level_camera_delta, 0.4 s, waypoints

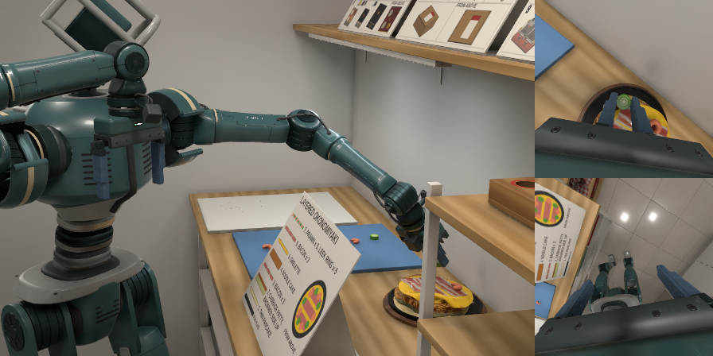R -231 314 1148, 0 100 0, -63 0 -78, 110. L 409 613 1562, 52 81 27, 59 -11 -80, 24. Base. Camera 711, 0 25 97, 100 0 0

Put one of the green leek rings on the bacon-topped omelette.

R500500500 L508505397498497495495 B500500500
